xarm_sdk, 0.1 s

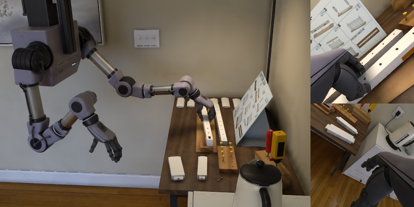R 369 -287 157, -13 -5 -99, 99 0 -13, 96, tips 15 -12 123, 26 105 124, 5 106 125, -16 106 122, -40 102 103. L 691 305 69, 1 5 -100, -100 -9 -2, 21, tips 17 -29 124, 22 -66 125, 5 -65 125, -12 -63 121, -31 -59 109. Base. Camera 907 -1397 853, -26 89 -37, 96 27 -3
right.set_servo_cartesian([368.6, -287.1, 156.6, -172.7, 2.9, 90.2])
right.set_gripper_position(850)
right.move_thumb(15.0, -12.1, 123.1)
right.move_index(25.9, 105.4, 124.4)
right.move_middle(5.0, 106.3, 125.3)
right.move_ring(-16.1, 106.2, 121.7)
right.move_little(-39.7, 102.0, 103.2)
left.set_servo_cartesian([691.4, 304.7, 69.0, -179.1, 3.0, -84.7])
left.set_gripper_position(189)
left.move_thumb(17.2, -29.0, 123.8)
left.move_index(22.2, -66.0, 125.4)
left.move_middle(5.0, -64.7, 124.9)
left.move_ring(-12.2, -63.1, 121.0)
left.move_little(-30.5, -58.7, 108.8)
base.move(0.0, 0.0, 0.0)

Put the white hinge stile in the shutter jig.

right.set_servo_cartesian([368.7, -287.1, 156.6, -172.7, 2.9, 90.2])
left.set_servo_cartesian([691.5, 304.7, 64.0, -179.2, 3.0, -84.7])
left.set_gripper_position(59)
left.move_thumb(22.8, -72.6, 100.7)
left.move_index(20.1, -38.8, 113.5)
left.move_middle(5.0, -52.7, 119.8)
left.move_ring(-12.4, -58.9, 119.8)
left.move_little(-30.7, -58.6, 108.9)
base.move(0.1, 0.0, 0.0)
